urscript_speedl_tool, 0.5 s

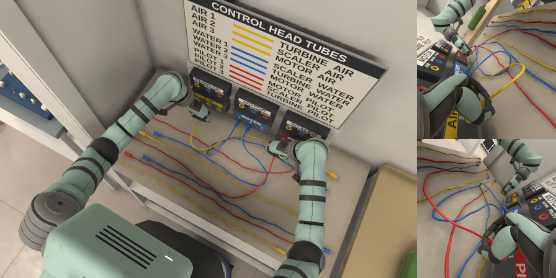R 213 1077 391, 6 100 8, -83 0 56, 0, tips 15 32 90, 16 44 92, 6 37 54. L -38 1077 526, 4 99 9, -92 0 38, 0, tips 15 -32 90, 16 -44 92, 6 -37 54. Base. Camera 1130, -1 92 39, 100 1 0

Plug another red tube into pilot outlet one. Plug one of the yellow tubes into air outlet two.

speedl(in_tool([-0.028, 0.000, 0.013, 0.00, 0.09, 0.03]), a=5) # right
rq_move(255) # right
set_thumb([0.000, 0.000, 0.000]) # right
set_index([0.000, 0.000, 0.000]) # right
set_middle([0.000, 0.000, 0.000]) # right
speedl(in_tool([-0.012, -0.001, 0.004, 0.00, 0.00, 0.00]), a=5) # left
rq_move(255) # left
set_thumb([0.000, 0.000, 0.000]) # left
set_index([0.000, 0.000, 0.000]) # left
set_middle([0.000, 0.000, 0.000]) # left
set_base([0.000, 0.000, 0.000])
